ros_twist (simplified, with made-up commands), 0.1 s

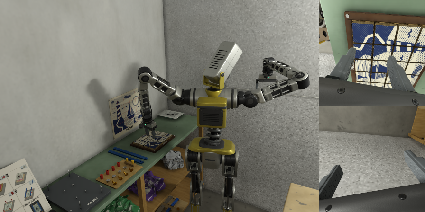R 313 -343 369, 0 0 -100, 0 100 0, 110. L 18 436 103, 14 -7 -99, 47 88 1, 56. Base. Camera -1491 -110 920, 90 28 -35, 28 -96 -6

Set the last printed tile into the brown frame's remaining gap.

right_twist: {linear: {x: 0.000, y: 0.000, z: 0.000}, angular: {x: 0.00, y: 0.00, z: 0.00}}
right_gripper: {position: 0.110}
left_twist: {linear: {x: -0.046, y: 0.060, z: 0.050}, angular: {x: 0.01, y: 0.00, z: -0.34}}
left_gripper: {position: 0.056}
cmd_vel: {linear: {x: 0.000, y: 0.000}, angular: {z: 0.00}}
